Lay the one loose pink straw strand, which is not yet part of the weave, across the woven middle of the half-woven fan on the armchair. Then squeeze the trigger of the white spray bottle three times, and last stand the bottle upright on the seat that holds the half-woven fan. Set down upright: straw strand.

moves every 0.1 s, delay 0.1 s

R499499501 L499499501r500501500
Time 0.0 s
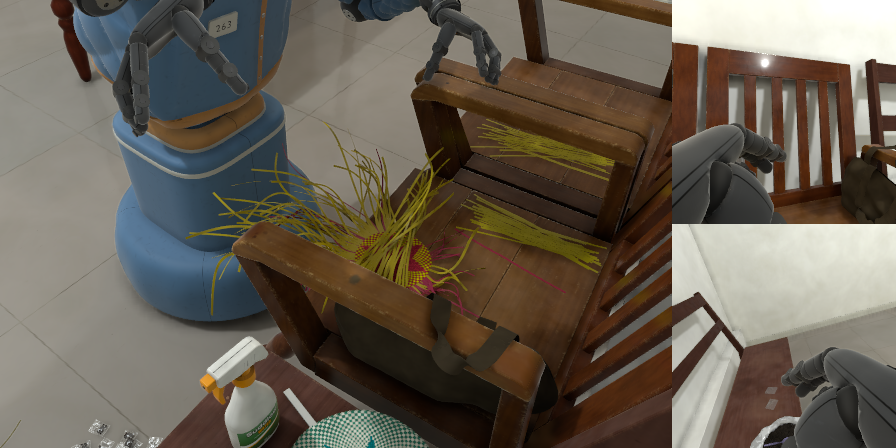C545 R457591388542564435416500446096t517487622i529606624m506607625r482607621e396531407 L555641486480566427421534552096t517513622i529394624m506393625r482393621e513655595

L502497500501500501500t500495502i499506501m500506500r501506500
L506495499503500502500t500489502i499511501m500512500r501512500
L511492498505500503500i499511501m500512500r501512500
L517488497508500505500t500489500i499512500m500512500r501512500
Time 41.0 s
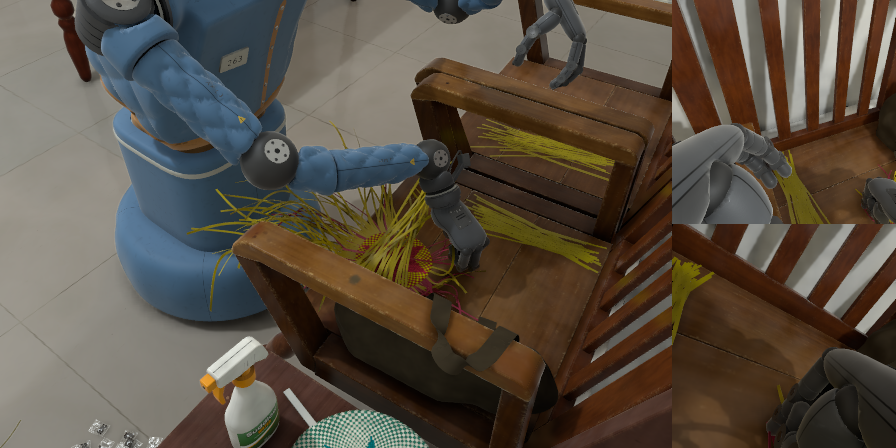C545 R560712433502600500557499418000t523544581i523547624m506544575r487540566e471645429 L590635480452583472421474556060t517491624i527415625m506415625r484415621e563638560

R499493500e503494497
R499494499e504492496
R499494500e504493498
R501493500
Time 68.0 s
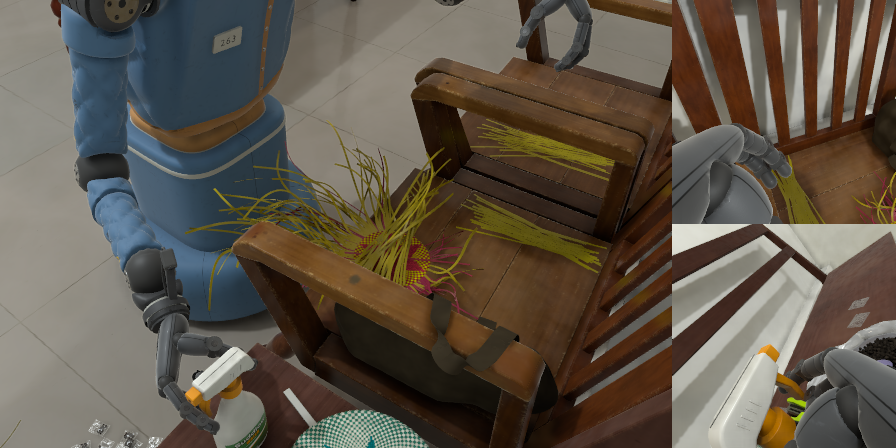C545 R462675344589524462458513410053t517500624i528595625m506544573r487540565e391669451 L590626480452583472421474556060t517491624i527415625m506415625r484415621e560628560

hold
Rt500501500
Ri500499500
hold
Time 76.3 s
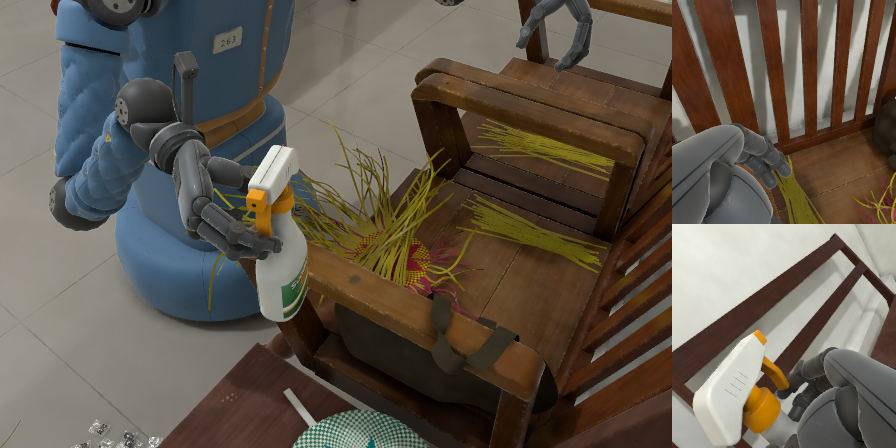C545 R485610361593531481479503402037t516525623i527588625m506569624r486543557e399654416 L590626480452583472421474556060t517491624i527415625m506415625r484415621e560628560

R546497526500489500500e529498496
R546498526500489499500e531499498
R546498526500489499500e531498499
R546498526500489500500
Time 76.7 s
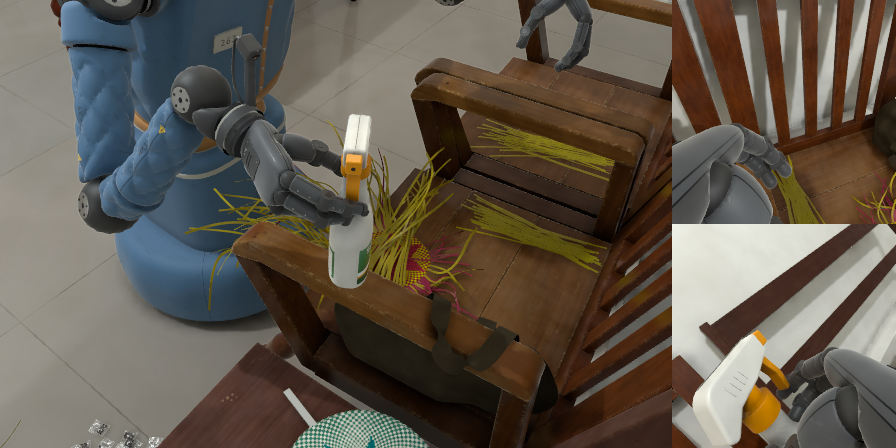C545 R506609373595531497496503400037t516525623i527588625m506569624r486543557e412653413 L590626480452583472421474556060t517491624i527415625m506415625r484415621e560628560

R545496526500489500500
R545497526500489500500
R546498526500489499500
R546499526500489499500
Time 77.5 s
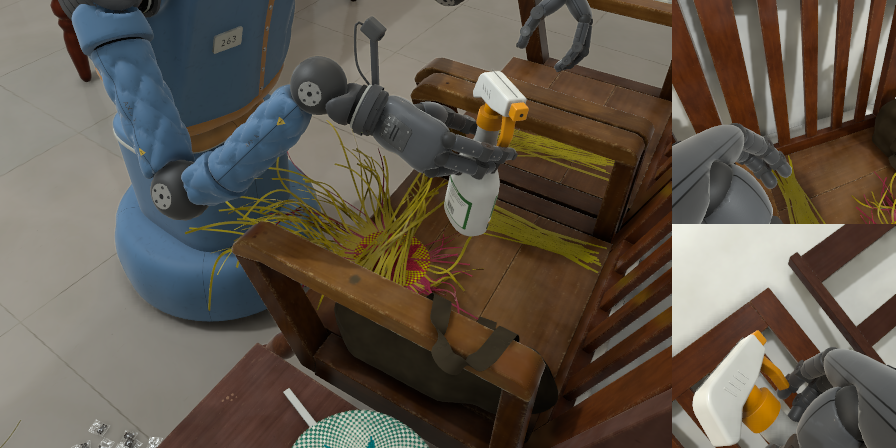C545 R548611396591532528528503404037t516525623i527588625m506569624r486543557e440648416 L590626480452583472421474556060t517491624i527415625m506415625r484415621e560628560

R543515526501494499500e517485496
R542516525500495499500t506522494i500496500m500487496e517481492
R540518524500495500500e521484501
R539519523500495500500e525490513
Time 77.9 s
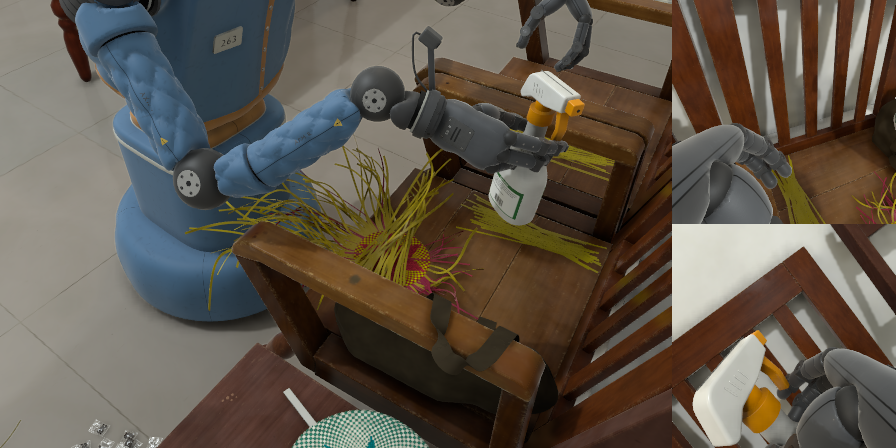C545 R568619408588531537538503407037t516525623i527588625m506569624r486543557e448642416 L590627480452583472421474556060t517491624i527415625m506415625r484415621e560628560

R534524521500496500500e524496519
R529531519501497499500e519500520
R522539515501498499500
R515544511
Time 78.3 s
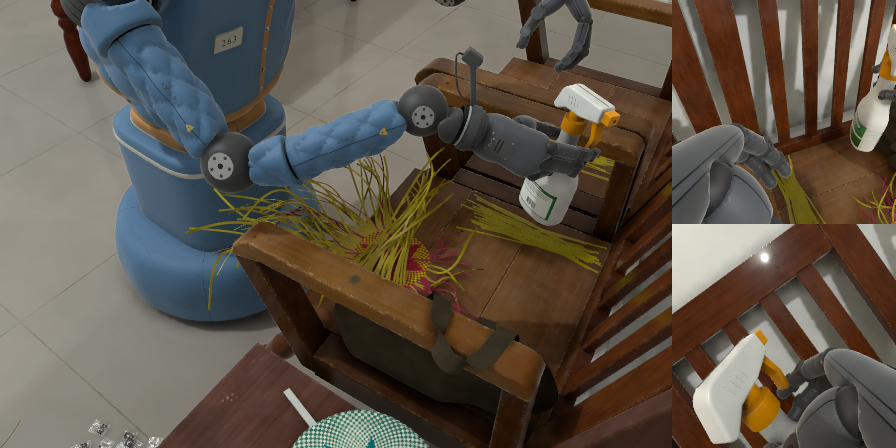C545 R583628417585532542544503410037t517525623i527588625m506569624r486543557e458640423 L590627480452583472421474556060t517491624i527415625m506415625r484415621e560628560

R509546508
R505546506e506504516
R502545503e505499508
R500542501e506497505
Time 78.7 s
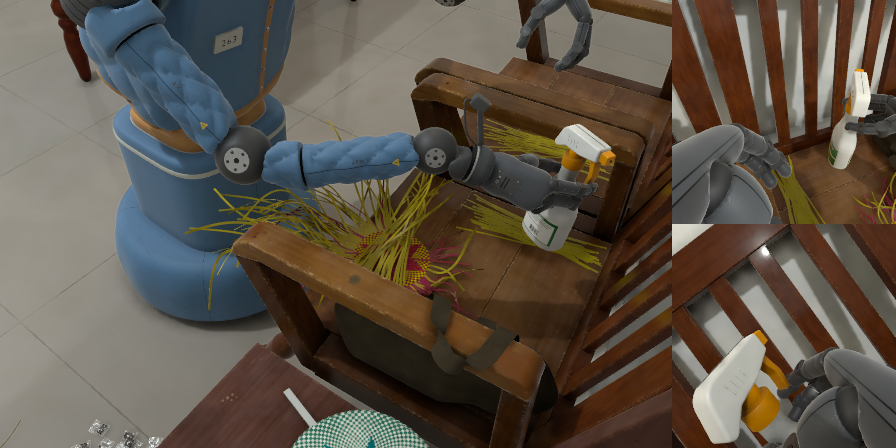C545 R590649422585531543545503411037t517525623i527588625m506569624r486543557e461643431 L590626480452583472421474556060t517491624i527415625m506415625r484415621e560628560

R498537500t503521494i501495501e508497507
R498531500e510496510
R498521500i501495501e510496510
R498513500i501495500e509496509
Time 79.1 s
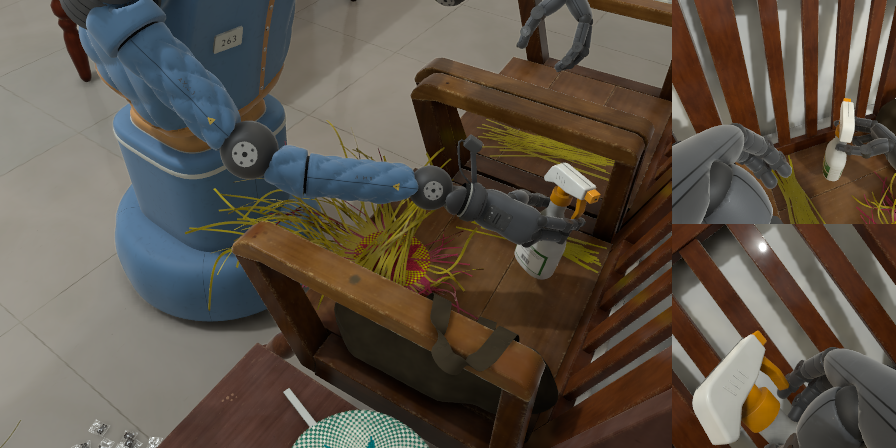C545 R591668422585531543545503411037t517525623i527589625m506569624r486543557e463643434 L590627480452583472421474556060t517491624i527415625m506415625r484415621e560628560

R498505501t505521494i501495500e507496506
Ri501495500e505497503
Ri501495500
Ri501495500
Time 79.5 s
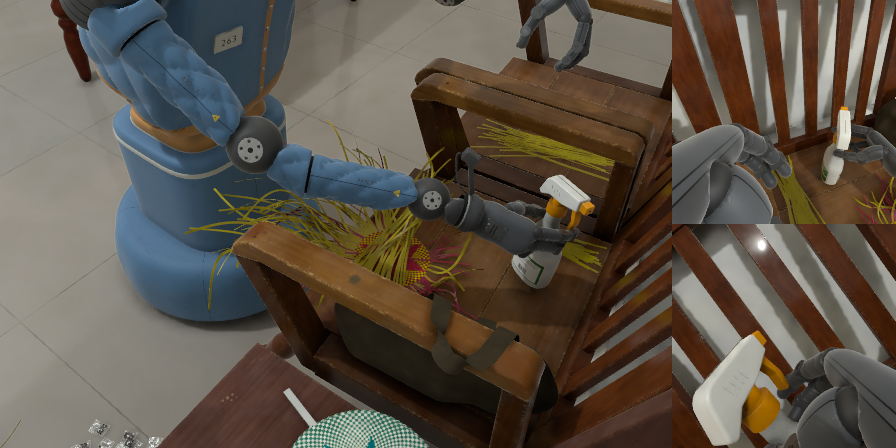C545 R591674423585531543545503411037t517525623i527588625m506569624r486543557e464643437 L590626480452583472421474556060t517491624i527415625m506415625r484415621e560628560

Ri501496500
Ri501496501
Ri501496501
R497496500i501495501
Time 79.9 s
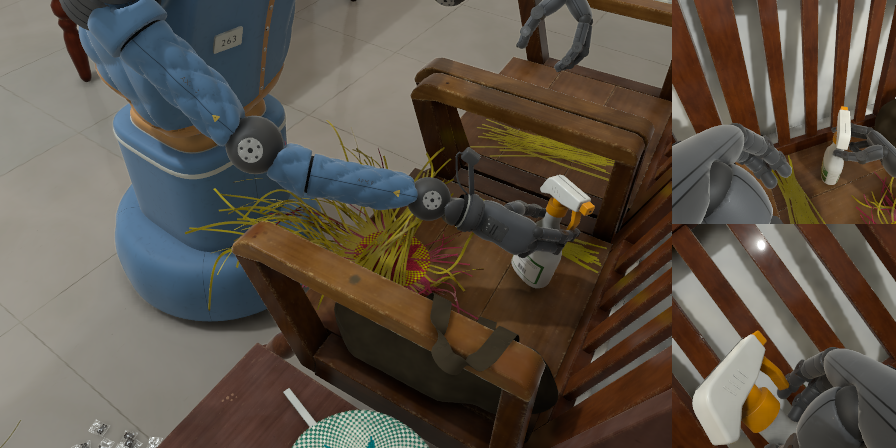C545 R591674423585531543545503411037t517525623i527588625m506569624r486543557e464643437 L590627480452583472421474556060t517491624i527415625m506415625r484415621e560628560

Ri501494500
R497496500i501494500
Ri501495500
Ri501496501m500487495
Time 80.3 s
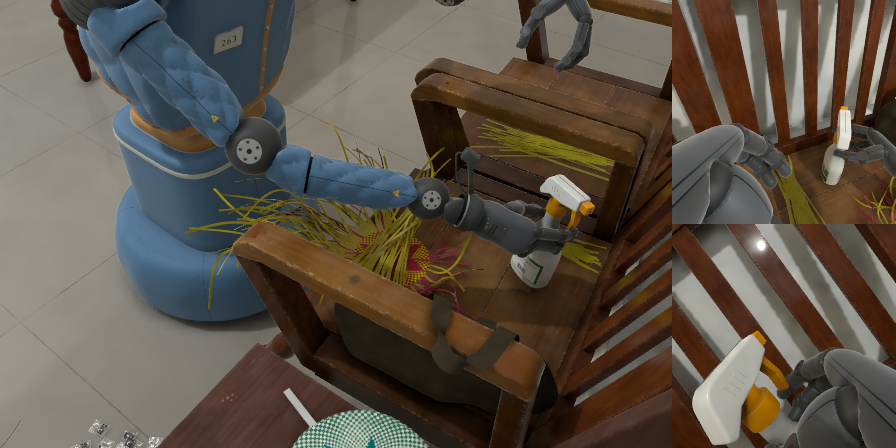C545 R590674422585531543545503411037t517525623i527588625m506569624r486543557e464643436 L590627480452583472421474556060t517491624i527415625m506415625r484415621e560628560

R498498500i501496501
R498499500i501495500
R498500500500500499500i501494500
R498502500499500498500i501495500
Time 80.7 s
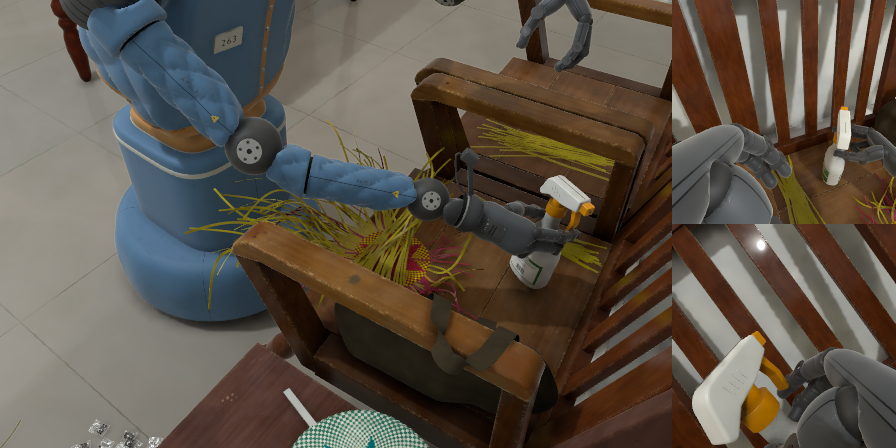C545 R590675422585531543545503411037t517525623i527588625m506569624r486543557e464643437 L590627480452583472421474556060t517491624i527415625m506415625r484415621e560628560

R498505500i501496500
R498507500500500499500i501496500
R497506501500500498500i501496501
R497505502i501495501
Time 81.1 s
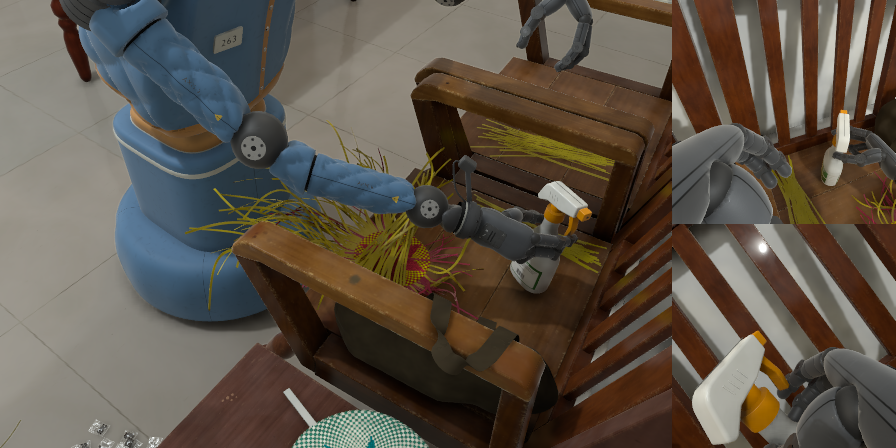C545 R590678422585530543545502411037t517525623i527588625m506569624r486543557e467642441 L590627480452583472421474556060t517491624i527415625m506415625r484415621e560628560

R497503501t504521494i501495501
R497500501i501494500
Ri502495500
Ri502495500
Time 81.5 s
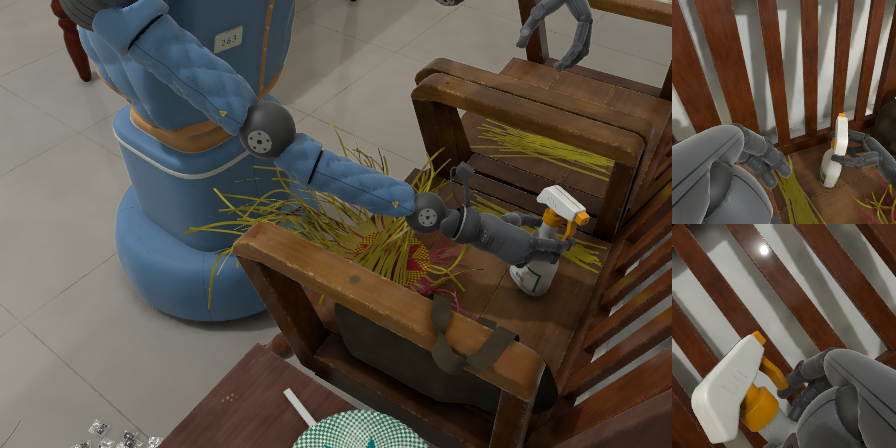C545 R591680423586528543545500411037t518525623i527588625m506568624r486543557e469640444 L590626480452583472421474556060t517491624i527415625m506415625r484415621e560628560

Rt502522494i502496501
Ri502496501
Ri502495501
R496501499t501513497i501496500m500492498
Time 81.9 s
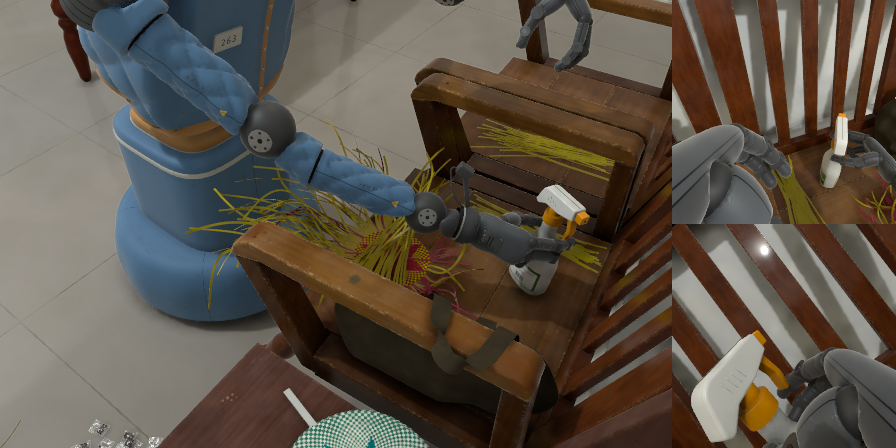C545 R591680423586528543545500411038t518525623i527589625m506568624r486543557e470640444 L590627480452583472421474556060t517491624i527415625m506415625r484415621e560628560

Rt500502500i500499500m500499500
R496500500t500499500i500501500m500501500
R496500500i500501500m500502500
Rt500500499i500502500m500503500
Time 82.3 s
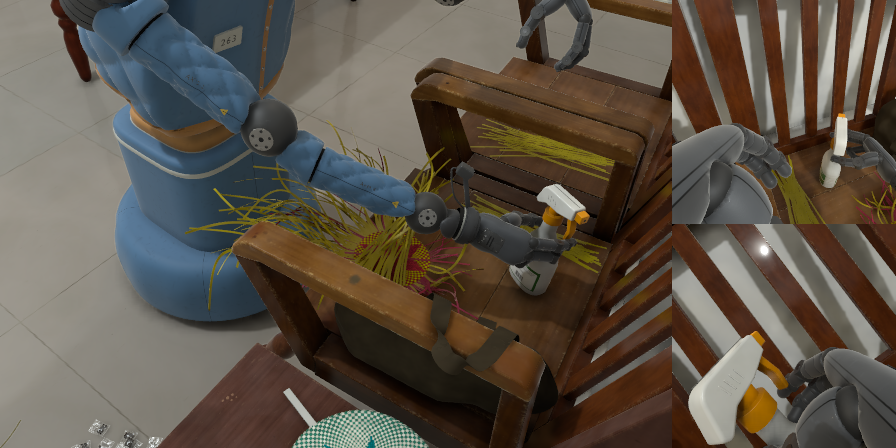C545 R591681423586528543545500411041t518522624i527590625m506569624r486543557e470640444 L590627480452583472421474556060t517491624i527415625m506415625r484415621e560628560

Rt500499499i500503500m500503500
Rt499490500i501507500m500512500r500499503
Rt498480500i501511499m500519500r500499505
Rt498475500i501511499m500521501r500499505
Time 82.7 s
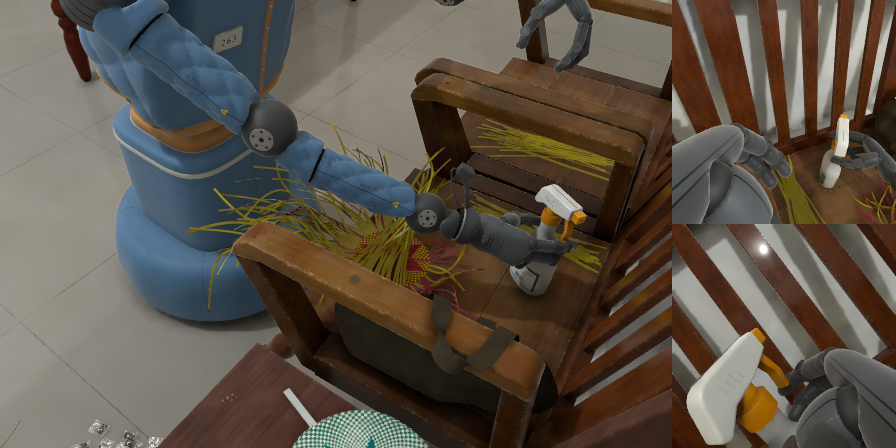C545 R591681423586529543545501411049t519519623i528594625m506574624r486542557e470640444 L590627480452583472421474556060t517491624i527415625m506415625r484415621e560628560

R496496500499500499500t499483500i501508498m500518500r500499505
Rt500490500m500511500r500499505
R497497501500500500500t500497500r500499504
hold
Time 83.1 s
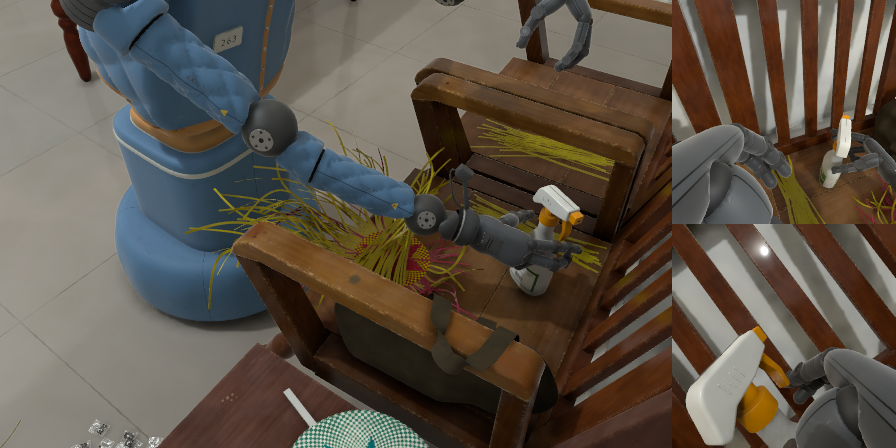C545 R590681422586528543545500411090t517494624i529603624m506598625r487541564e470640444 L590626480452583472421474556060t517491624i527415625m506415625r484415621e560628560

hold
hold
hold
R495496499i500503499
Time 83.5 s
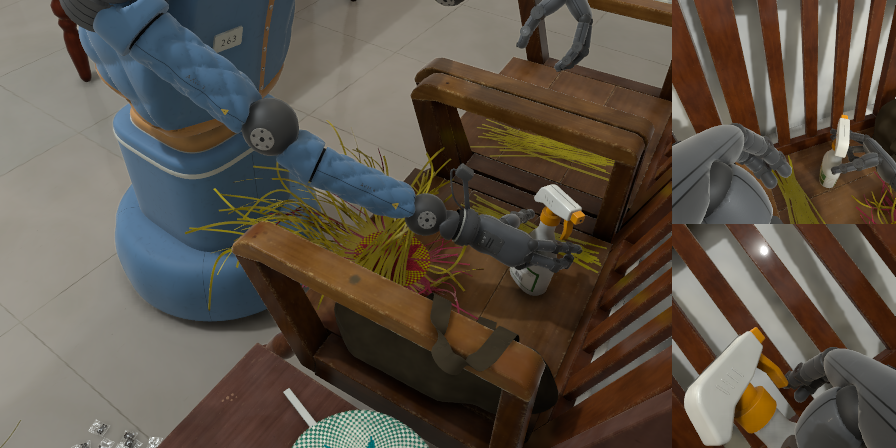C545 R591681422586528543545500411091t517494624i529603625m506600625r487540566e471639444 L590626480452583472421474556060t517491624i527415625m506415625r484415621e560628560

R492496497i500501500
R487496494i500499500
R481495492
R477491490i500497500
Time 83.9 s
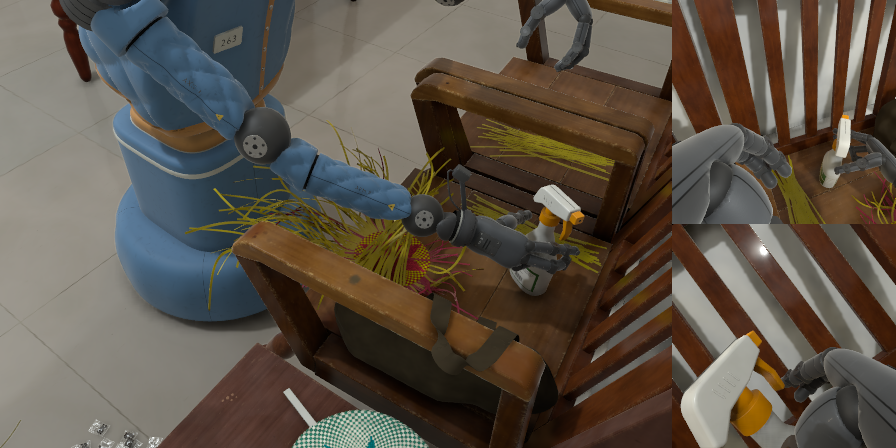C545 R588681421586529543545500411092t517494624i529603624m506600625r487540566e466644442 L590626480452583472421474556060t517491624i527415625m506415625r484415621e560628560

R474484488499501501500
R473475487498501503500
R475465489497500505500
R479456491496501507500e479487462
